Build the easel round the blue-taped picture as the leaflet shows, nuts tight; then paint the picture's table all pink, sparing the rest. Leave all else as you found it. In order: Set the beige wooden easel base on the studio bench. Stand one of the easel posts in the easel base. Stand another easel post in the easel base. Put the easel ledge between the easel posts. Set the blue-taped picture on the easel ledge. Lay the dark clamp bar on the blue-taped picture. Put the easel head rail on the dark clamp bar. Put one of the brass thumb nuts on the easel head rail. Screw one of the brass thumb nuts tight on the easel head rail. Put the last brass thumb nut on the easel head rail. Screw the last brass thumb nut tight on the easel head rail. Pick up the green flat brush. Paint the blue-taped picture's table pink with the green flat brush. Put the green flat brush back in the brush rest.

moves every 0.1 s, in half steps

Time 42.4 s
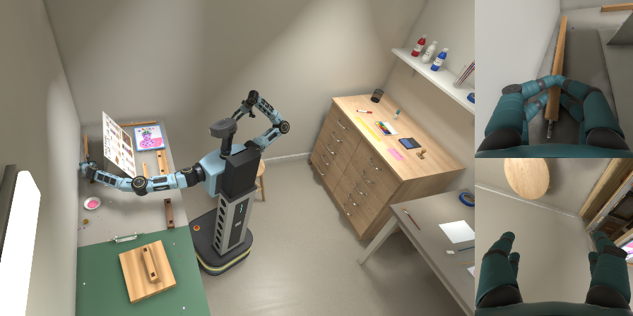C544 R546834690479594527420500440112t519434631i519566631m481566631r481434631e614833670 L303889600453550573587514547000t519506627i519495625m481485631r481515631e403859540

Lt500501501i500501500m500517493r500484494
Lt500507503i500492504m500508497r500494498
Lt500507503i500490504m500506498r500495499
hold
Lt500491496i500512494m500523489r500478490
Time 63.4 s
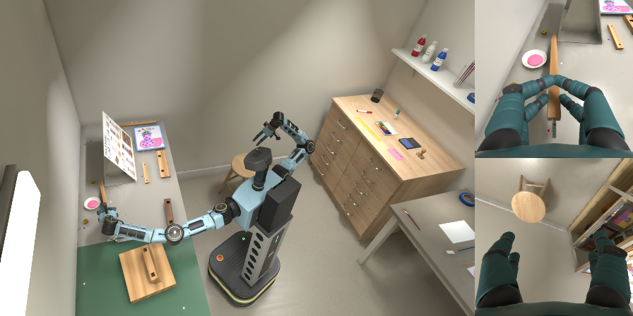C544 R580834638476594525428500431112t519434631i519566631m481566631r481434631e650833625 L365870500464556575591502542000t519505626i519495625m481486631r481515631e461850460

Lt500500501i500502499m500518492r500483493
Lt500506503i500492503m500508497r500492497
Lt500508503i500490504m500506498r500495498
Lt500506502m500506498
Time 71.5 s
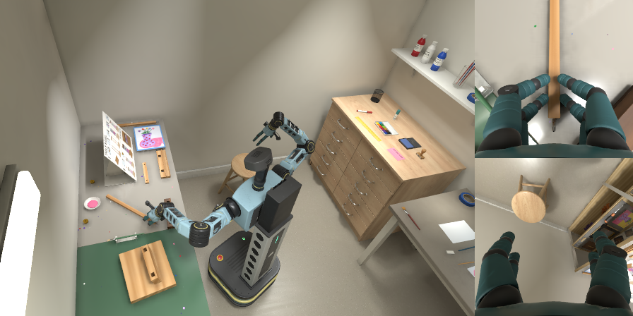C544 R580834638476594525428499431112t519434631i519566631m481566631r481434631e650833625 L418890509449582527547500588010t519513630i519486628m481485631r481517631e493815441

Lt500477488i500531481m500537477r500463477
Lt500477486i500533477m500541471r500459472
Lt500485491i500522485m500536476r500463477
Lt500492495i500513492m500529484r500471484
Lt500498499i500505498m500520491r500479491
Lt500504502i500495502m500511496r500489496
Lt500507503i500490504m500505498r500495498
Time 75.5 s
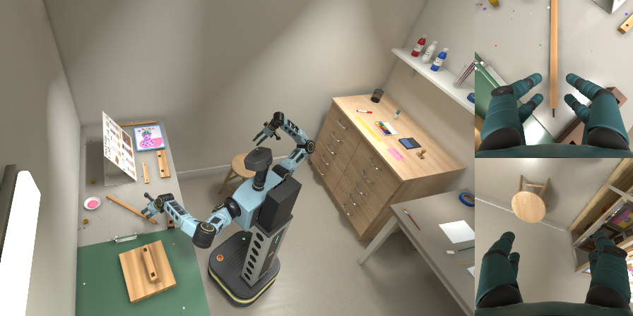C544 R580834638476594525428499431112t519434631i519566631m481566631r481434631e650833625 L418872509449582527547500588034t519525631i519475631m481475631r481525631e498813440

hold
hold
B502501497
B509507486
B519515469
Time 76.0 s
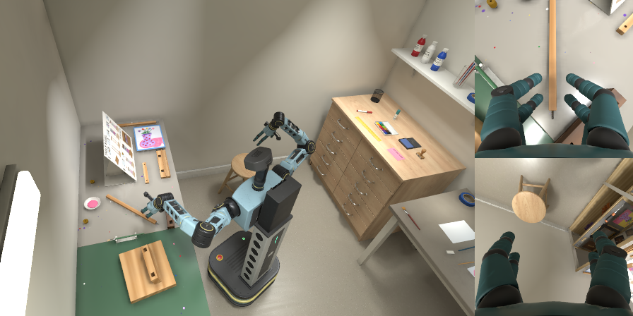C544 R581834638476594525426499432112t519434631i519566631m481566631r481434631e650833625 L417872511450582528548500588034t519525631i519475631m481475631r481525631e495813441

L494504500 B527521457
B527521458
B519515471
hold
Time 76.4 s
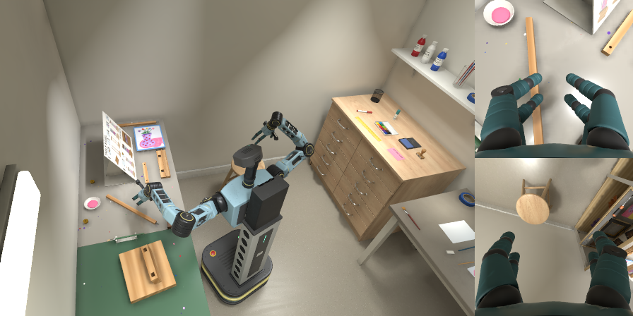C544 R579834639480594527419500441112t519434631i519566631m481566631r481434631e648833618 L402873532454582533558500582034t519525631i519475631m481475631r481525631e473813453

hold
hold
hold
hold
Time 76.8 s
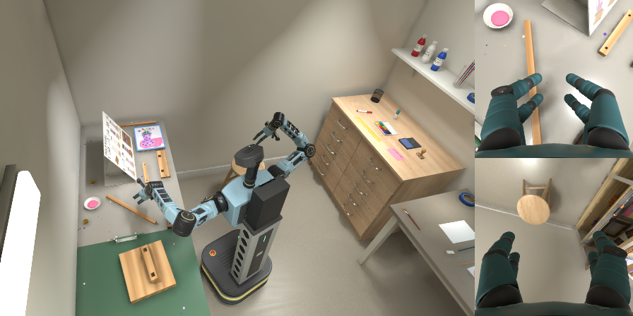C544 R581834639479594528419499441112t519434631i519566631m481566631r481434631e648833618 L403872532453582533558500582034t519525631i519475631m481475631r481525631e473813453

hold
hold
hold
L486498502506488492500
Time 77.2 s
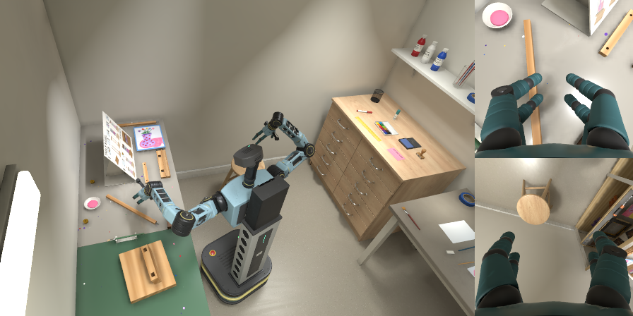C544 R581834639479594528419499441112t519434631i519566631m481566631r481434631e648833618 L403872532453582533558500582034t519525631i519475631m481475631r481525631e473813453

L466498507511472484500
L453498509517456475500
L447498511520446472500
L450496508524438469500
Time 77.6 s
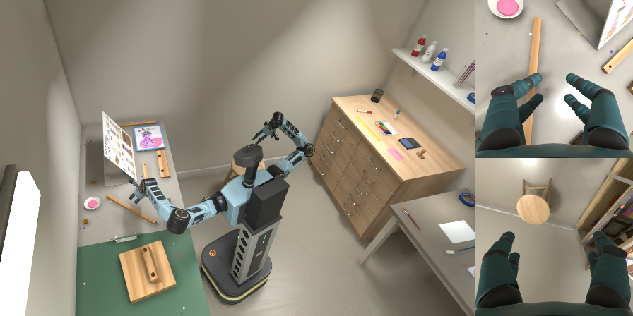C544 R581834639479594528419500441112t519434631i519566631m481566631r481434631e648833618 L396872534457585530537486592034t519525631i519475631m481475631r481525631e466815457

L456494506524436469500
L461494504522434470500
L465494503520434470500
L469496502520432470500
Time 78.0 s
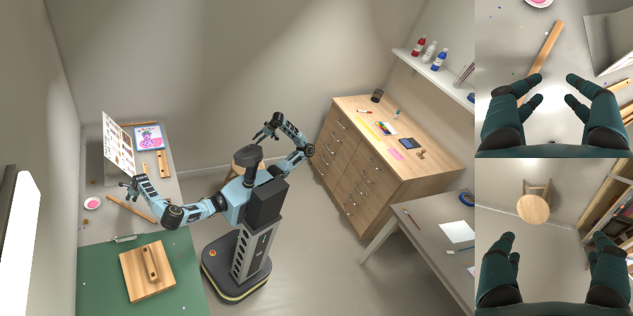C544 R581834639479594528419500441112t519434631i519566631m481566631r481434631e648833618 L388871535463589526494470595034t519525631i519475631m481475631r481525631e458816463

L471494501518432471500
L475496502517432474500
L477494501517432474500
L479496500515432474500
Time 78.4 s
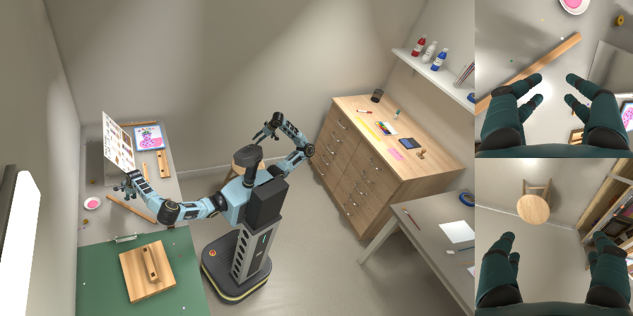C544 R581834639479594528419500441112t519434631i519566631m481566631r481434631e648833618 L383871535470593521450465579034t519525631i519475631m481475631r481525631e454816469

L479496499513430475500e484484541
L480496498512430477500e487480544
L483496499512430477500
L483496499510428478500
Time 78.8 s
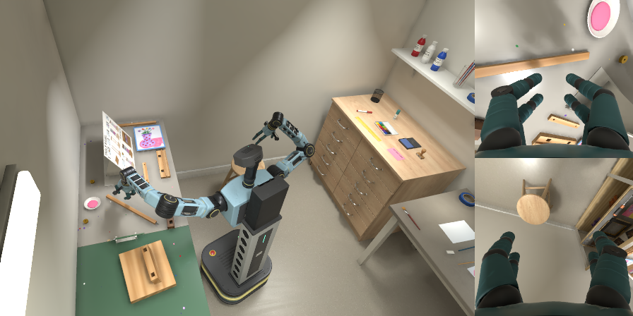C544 R581834639479594528419500441112t519434631i519566631m481566631r481434631e648833618 L379870535476596517417471547034t519525631i519475631m481475631r481525631e451813476

L485498499510428478500
L485500499506428479500
L484500497506428481500
L485500499505428482500
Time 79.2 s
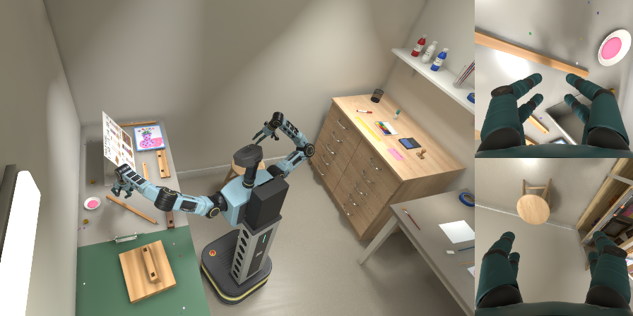C544 R581834639479594528419500441112t519434631i519566631m481566631r481434631e648833618 L376870535483598512402483504034t519525631i519475631m481475631r481525631e449811484

L487500498503428482500
L487502498501426483500
L487504498501426483500
L487506498499426485500
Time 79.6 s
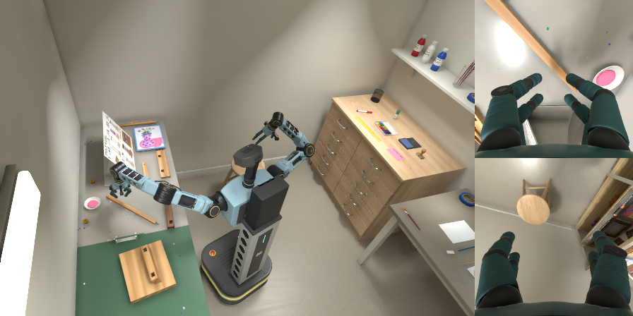C544 R581834639479594528419500441112t519434631i519566631m481566631r481434631e648833618 L374871534490599507409494459034t519525631i519475631m481475631r481525631e446811493

L487506498498426486500
L485510501496426487500
L485512501496428489500
L486516502497440490500
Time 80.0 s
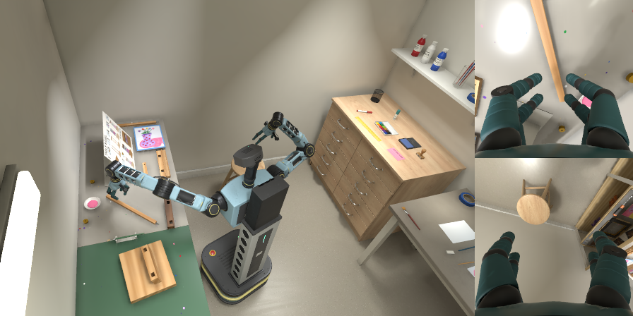C544 R581834639479594528419500441112t519434631i519566631m481566631r481434631e648833618 L371873535497600502437500423034t519525631i519475631m481475631r481525631e443814503

L488516502496456495500
L492512501497476497500
hold
L500500500500498500500
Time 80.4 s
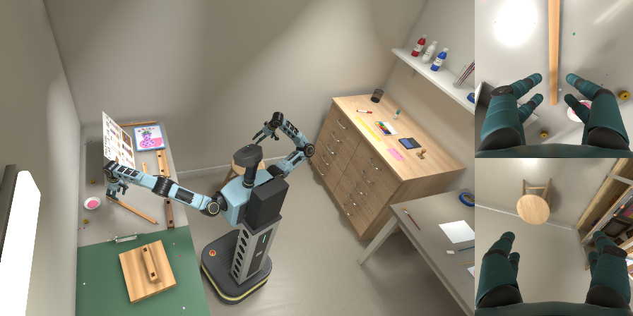C544 R581834639479594528419500441112t519434631i519566631m481566631r481434631e648833618 L369875535500600500453500412034t519525631i519475631m481475631r481525631e441818508

hold
hold
L502512499
L502526499
L499544498
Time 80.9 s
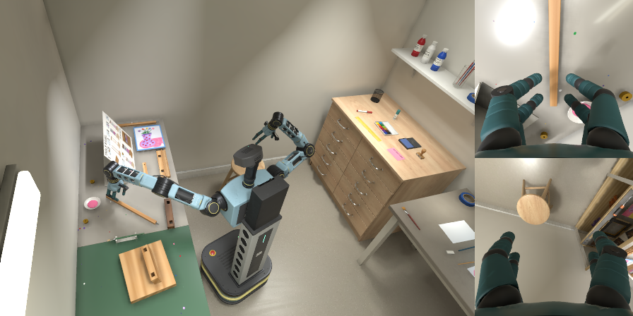C544 R581834639479594528419499441112t519434631i519566631m481566631r481434631e648833618 L369877535500600500453500412034t519525631i519475631m481475631r481525631e441818507

L499554498
L500560500
L502560499
L502550499503500501500
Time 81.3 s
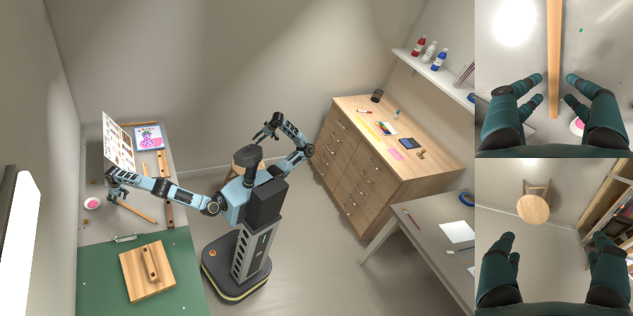C544 R581834639479594528419500441112t519434631i519566631m481566631r481434631e648833618 L369888535500600500453500412034t519525631i519475631m481475631r481525631e440821507

L502538499
L502520499
hold
hold
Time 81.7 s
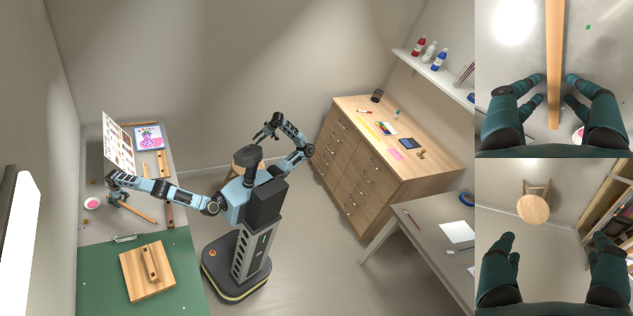C544 R581834639479594528419500441112t519434631i519566631m481566631r481434631e648833618 L369893535500600501453500412034t519525631i519475631m481475631r481525631e439823507

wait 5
L504498499
hold
hold
hold
Lt500494500i500506500m500506500r500494500
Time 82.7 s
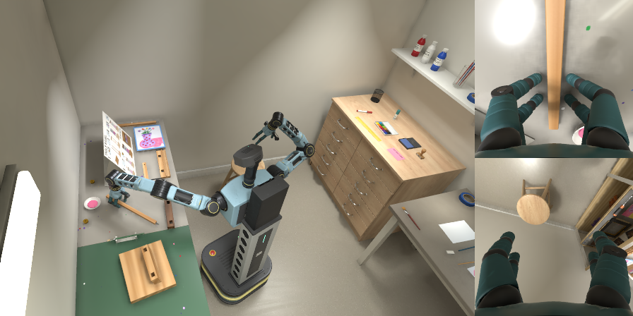C544 R581834639479594528419500441112t519434631i519566631m481566631r481434631e648833618 L369893535499600501453500412034t519525631i519475631m481475631r481525631e439822506

Lt500488500i500512500m500512500r500488500
Lt500488500i500512500m500512500
Lt500496500i500503500m500504500r500497500
Lt500493497i500512495m500512495r500489495
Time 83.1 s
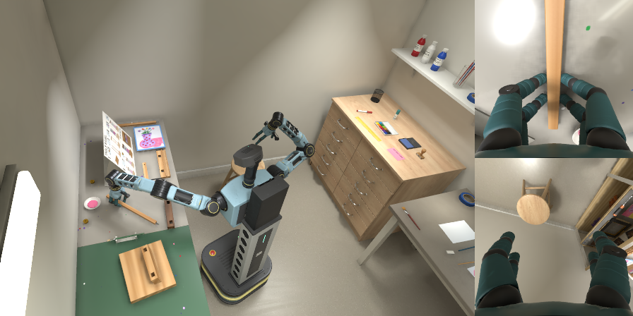C544 R581834639479594528419500441112t519434631i519566631m481566631r481434631e648833618 L369893535500600501453500412017t519516632i519483632m481483632r481517631e439822506

Lt500483491i500528485m500527485r500473486
Lt500474484i500539473m500539473r500462474
Lt500475485i500538474m500537474r500463475
Lt500476486m500537475
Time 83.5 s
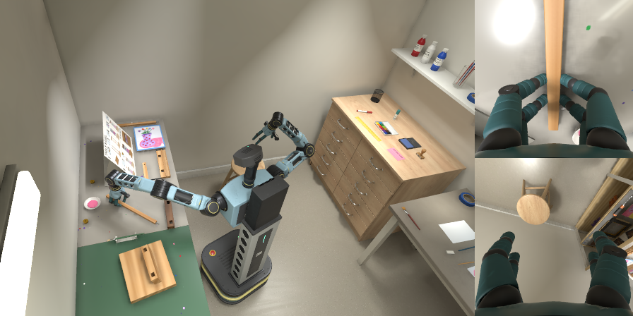C544 R581834639479594528419500441112t519434631i519566631m481566631r481434631e648833618 L369893535499600501453500412013t519514629i519485630m481485630r481514630e439822506

Lt500476487r500464476
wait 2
L502468499
L502440499
L502418499
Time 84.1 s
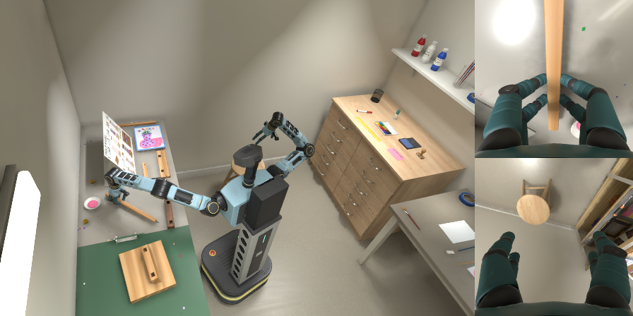C544 R580834639479594528419500441112t519434631i519566631m481566631r481434631e648833618 L369887535499600501453500412013t519514629i519485630m481485630r481514630e440821506

L502418499
L502444499
L502472499
hold
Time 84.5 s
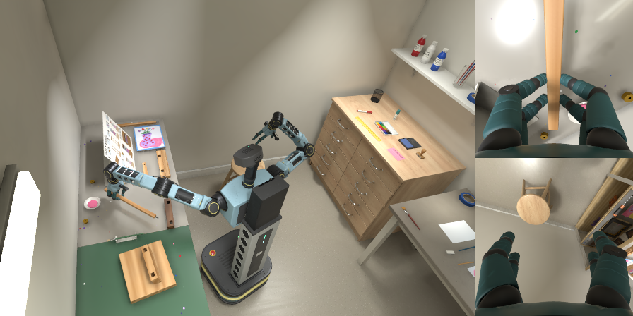C544 R581834639479594528419500441112t519434631i519566631m481566631r481434631e648833618 L369878535499600501453500412013t519514629i519485630m481485630r481514630e441818507

hold
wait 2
R502494499e500494500 L503492497e499496503
R502486499e500484500 L503484497e499488503
R502474499e500472500 L504472499e499476503
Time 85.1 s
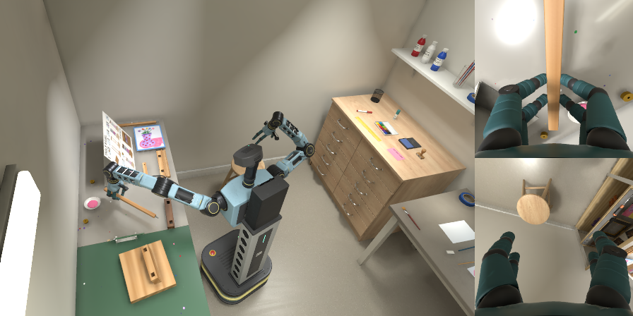C544 R581833639479594528419499441112t519434631i519566631m481566631r481434631e648832618 L369877535499600501453500412013t519514629i519485630m481485630r481514630e441818507

R501462497e500462500 L502460499e499466503
R501452497e498452501 L502450499e499458503
R502442499e498444501 L502440499e499454504
R504444499e498446501 L504442499499500498500e499454504
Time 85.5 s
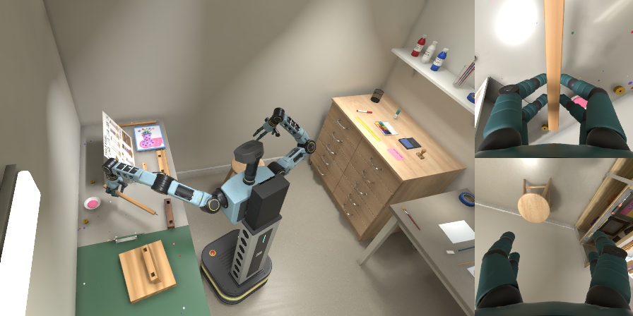C544 R580825639479594528419500441112t519434631i519566631m481566631r481434631e648825618 L369869535499600501453500412013t519514629i519485630m481485630r481514630e441810507

R504444499e498446501 L504444499e499452504
R502446499e500446500 L504446499e499450503
R502446499e500444500 L502444499e501448502
R501446497e500446500 L501444497e501446502
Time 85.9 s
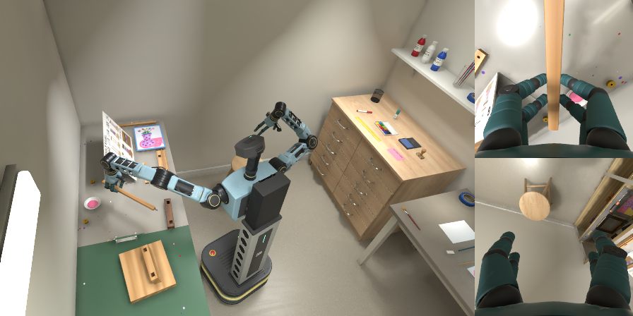C544 R581815639479594528419500441112t519434631i519566631m481566631r481434631e648815618 L369859535500600500453500412013t519514629i519485630m481485630r481514630e441801507

R501444497e500444500 L501442497e501446502
R502444499e498444501 L502442499e501446502
R502444499e500444500 L502442499e501446502
R504446499e500446500 L504444499e501446502
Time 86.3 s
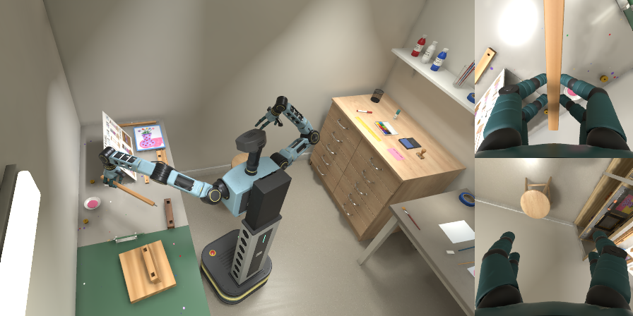C544 R580805639479594528419500441112t519434631i519566631m481566631r481434631e648805618 L369849535500600501453500412013t519514629i519485630m481485630r481514630e441791507

R504446499e500446500 L504444499e501446502
R504446499e500446500 L504444499e501446502
R502444499e498444501 L502442499e501446502
R501444497e498442501 L501442497e501446502
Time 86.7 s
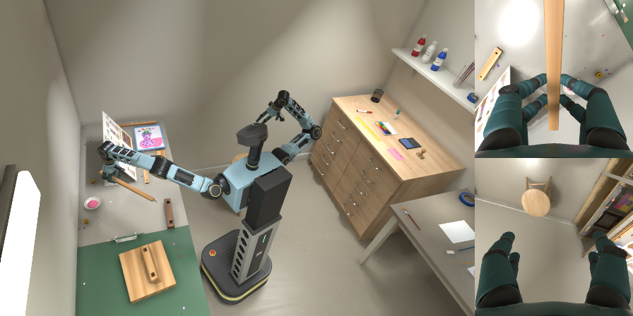C544 R581795639479594528419499441112t519434631i519566631m481566631r481434631e648795618 L369839535500600501453500412013t519514629i519485630m481485630r481514630e441781507

R501444497e500444500 L501444497t500477488e501446502
R501444497e500444500 L503444497e501446502
R502446499e500446500 L504444499e501446502
R502446499e500446500 L504444499e501446502
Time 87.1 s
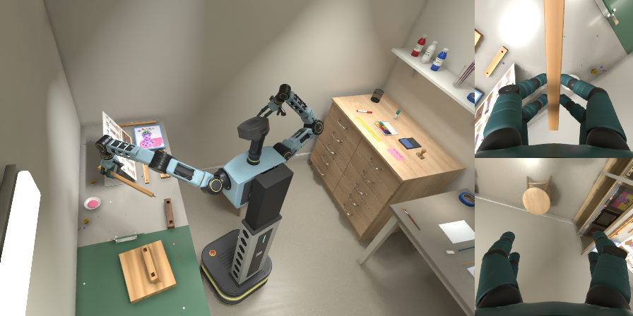C544 R580785639479594528419500441112t519434631i519566631m481566631r481434631e648785618 L369829535500600501453500412013t519514629i519485630m481485630r481514630e441771507

R504450499e500448500 L502448499e499448503
R504456499e502454499 L502456499e498450501
R504468499e502466499 L504466499e498462501
R501480497 L504478499e501478502
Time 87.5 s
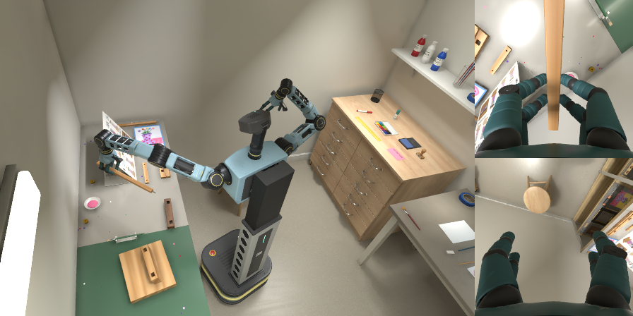C544 R581777639479594528419500441112t519434631i519566631m481566631r481434631e648777618 L369821535500600500453500412013t519514629i519485630m481485630r481514630e441762507

hold
hold
hold
hold
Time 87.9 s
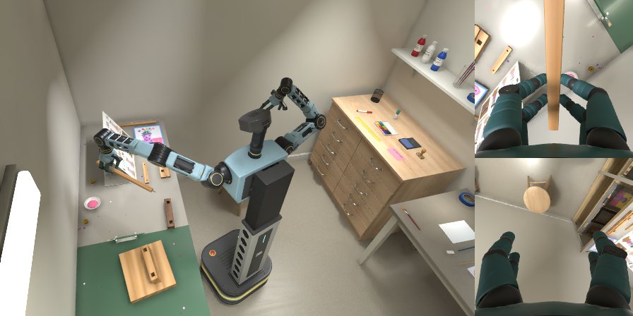C544 R580776639479594528419500441112t519434631i519566631m481566631r481434631e648776618 L369820535500600500453500412013t519514629i519485630m481485630r481514630e441761507

R504498499 B504496507
B513490519
B523483534
B531476548
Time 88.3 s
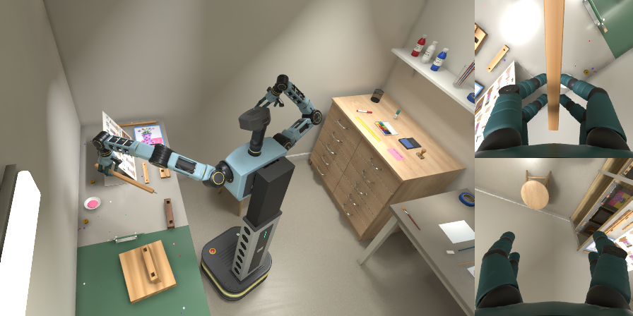C544 R573775647477594526424500435112t519434631i519566631m481566631r481434631e643776629 L369820529500600501460501408013t519514629i519485630m481485630r481514630e442761508

B539471559
B545467567
B548465571
B548465573
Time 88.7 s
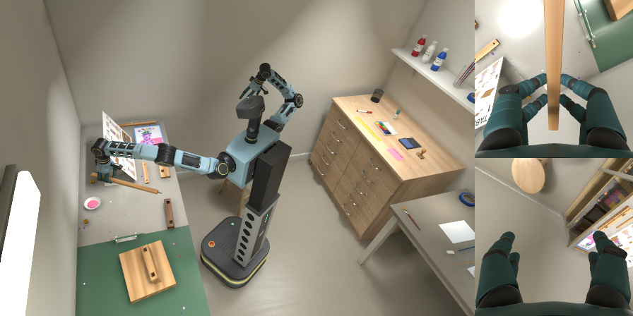C544 R547776673473594521438499421112t519434631i519566631m481566631r481434631e621776665 L371820516500600500479500402013t519514629i519485630m481485630r481514630e447761508

B547466571
B544468566
B538472557
B530478546
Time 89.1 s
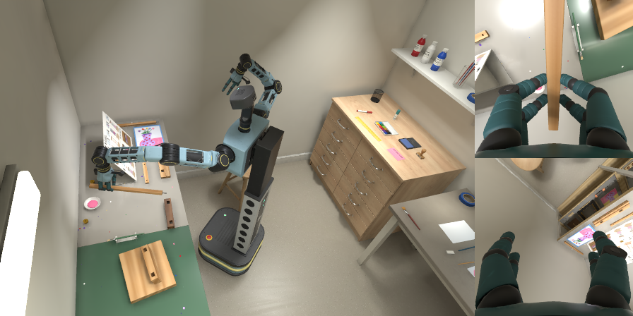C544 R518776690469594515454499411112t519434631i519566631m481566631r481434631e592776698 L375820503500600500498500400013t519514629i519485630m481485630r481514630e452761509

B521484532
B512491518
hold
hold
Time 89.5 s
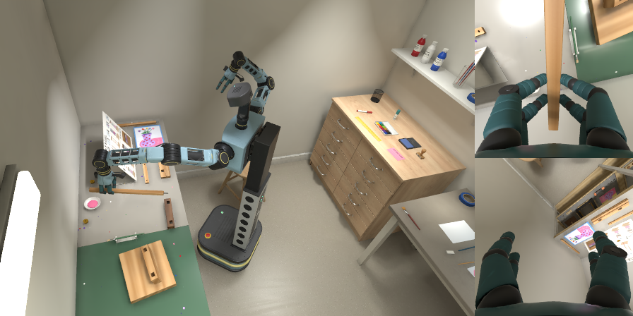C544 R511776693468594514458499409112t519434631i519566631m481566631r481434631e580776707 L377820499500600500502500400013t519514629i519485630m481485630r481514630e453761509

hold
hold
hold
hold
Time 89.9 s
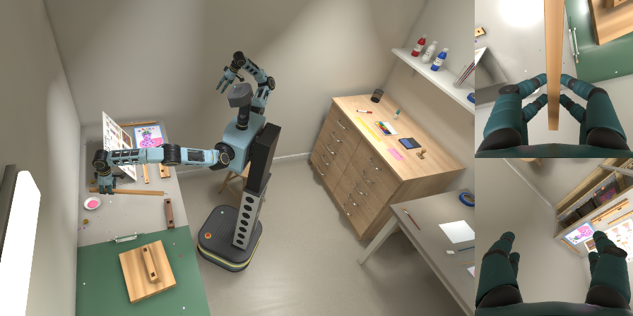C544 R511776693469594514458499409112t519434631i519566631m481566631r481434631e581776707 L376820499500600500502500400013t519514629i519485630m481485630r481514630e453761510

hold
Lt500478489i500538473m500537474
hold
hold
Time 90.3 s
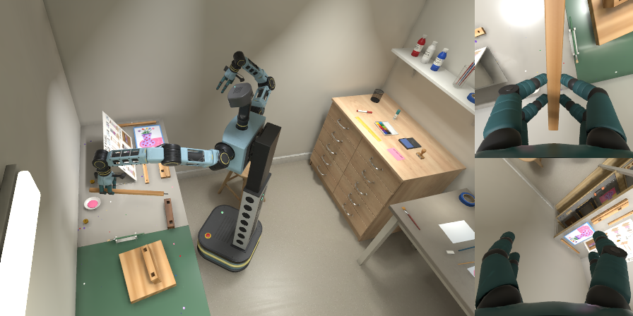C544 R511776693468594514458500409112t519434631i519566631m481566631r481434631e581776707 L377820499500600500502500400013t519515630i519485630m481485630r481514630e453761510

hold
L515500476499508503500
L529502448496518508500
L545504420494528513500
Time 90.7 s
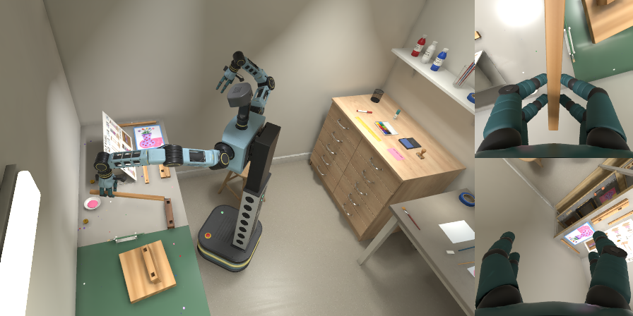C544 R511776693469594514458499409112t519434631i519566631m481566631r481434631e581776707 L379821494497600499496499400013t519515630i519485630m481485630r481514630e456759506

L553506405490536514500
L555508404488540514500
L551510410486540515500
L545512420485540513500
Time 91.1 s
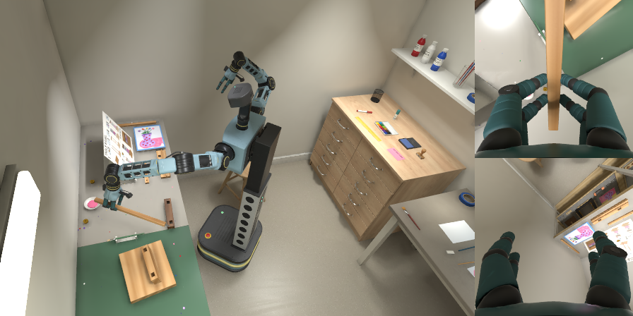C544 R511776692468594514458499409112t519434631i519566631m481566631r481434631e581776707 L388822476486599494473491404013t519515630i519485630m481485630r481514630e469756493

L543512425483540514500
L542512429481542513500
L541512432481540513500
L538512437480540511500
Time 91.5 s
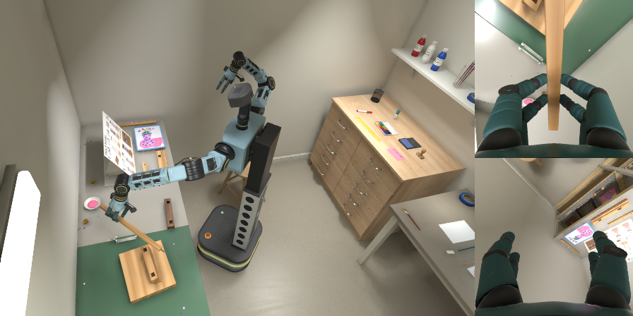C544 R511776693469594514458499409112t519434631i519566631m481566631r481434631e581776707 L394825464475596489451478416013t519515630i519485630m481485630r481514630e480756485

L537512440478538511500
L535512445478538511500
L535512446476538510500
L534512449476538510500
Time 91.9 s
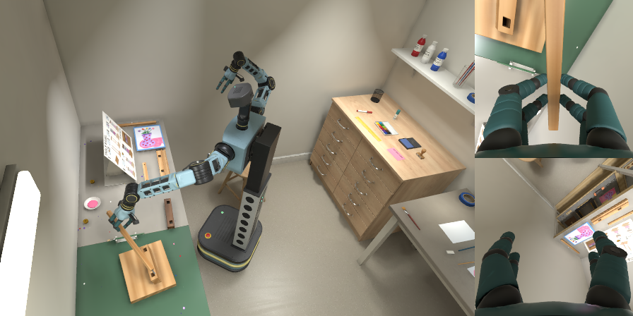C544 R511776693469594514458499409112t519434631i519566631m481566631r481434631e581775707 L400828453465592483434463434013t519515630i519485630m481485630r481515630e489755481

L532512450476538510500
L531512452474536511500
L529512455473536509500
L530512457471536507500
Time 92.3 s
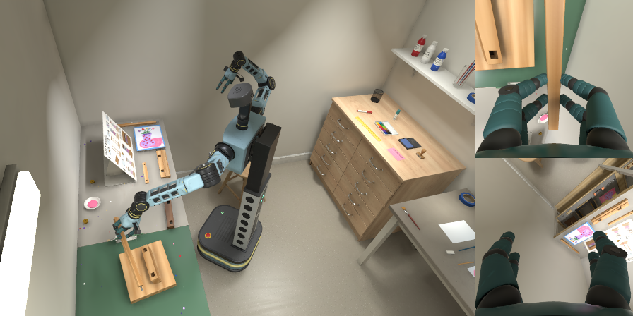C544 R511776693469594514458500409112t519434631i519566631m481566631r481434631e581775707 L405830444455587479424450457013t519515630i519485630m481485630r481515630e497756479

L529512459471534507500
L529512459469534508500
L528514464469534508500
L528514464468532506500
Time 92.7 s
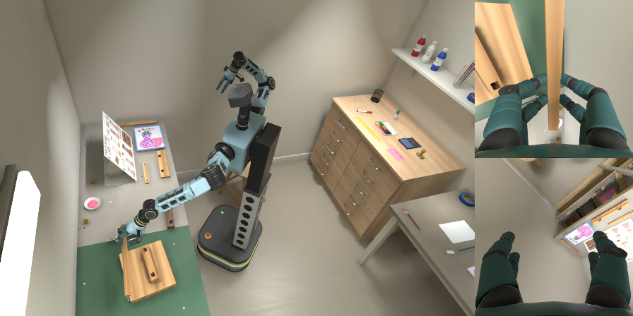C544 R511776693468594514458500409112t519434631i519566631m481566631r481434631e581775707 L409833437446580474421441485013t519515630i519485630m481485630r481515630e503757477

L528514464468530506500
L527514466466530507500
L526514469466530505500
L526514469464530505500
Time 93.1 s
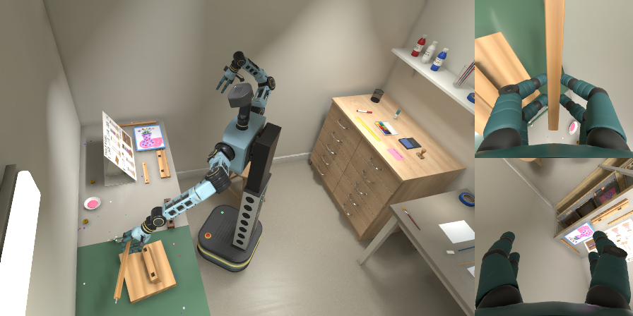C544 R511776693468594514458500409112t519434631i519566631m481566631r481434631e581775707 L413835431438572469423438512013t519515630i519485630m481485630r481515630e508759476

L526514470464528505500
L526514470463528504500
L527514472463526504500e460468519
L527514474463526504500e438462524
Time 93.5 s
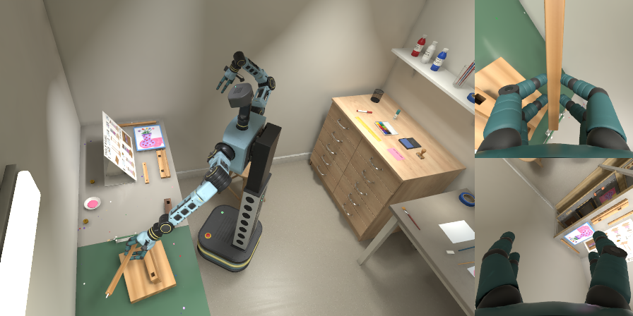C544 R511776692468594514458500409112t519434631i519566631m481566631r481434631e581776707 L418838425430563466429442539013t519515630i519485630m481485630r481515630e508758477

L527514474461524504500
L527514474459524503500
L528514476459522503500
L529514478459520503500
